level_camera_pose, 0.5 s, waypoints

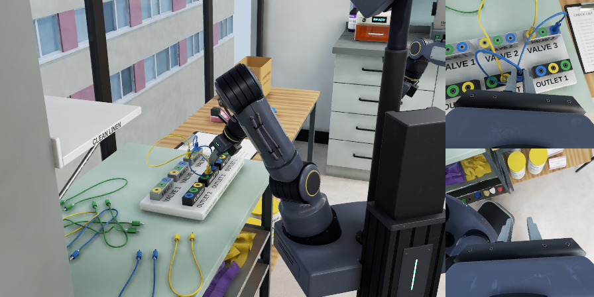R 544 576 1632, -32 93 19, 50 0 87, 30. L -35 697 1511, -48 80 35, 60 0 80, 12. Base. Camera 788, 0 40 92, 100 1 0
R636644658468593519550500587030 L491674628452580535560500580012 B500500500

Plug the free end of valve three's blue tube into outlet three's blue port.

L491678627453581534559500581000
